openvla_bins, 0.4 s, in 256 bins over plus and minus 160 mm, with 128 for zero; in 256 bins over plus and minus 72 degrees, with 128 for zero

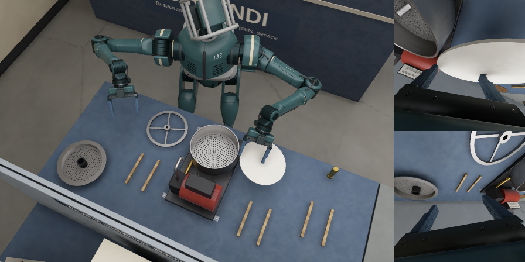R -331 -87 1551, 9 94 32, 100 -10 1, 104. L 243 113 1486, -31 90 32, 95 32 0, 96. Base. Camera 1509, -4 -48 -88

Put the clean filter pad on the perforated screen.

128 128 128 128 128 128 242 86 83 94 135 122 149 185 128 128 128
